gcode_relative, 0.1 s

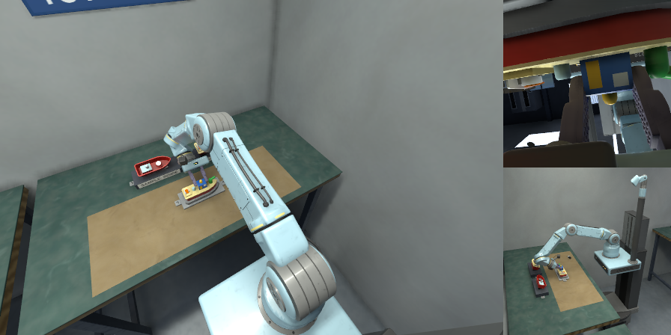R 556 79 65, -80 0 -60, 1 -100 -1, 32. Base. Camera 8 145 714, 58 -34 -74, -50 -86 0

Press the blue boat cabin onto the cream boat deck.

G91 G1 X0.0 Y0.0 Z2.6 A0.0 B0.0 C0.0 S0.0
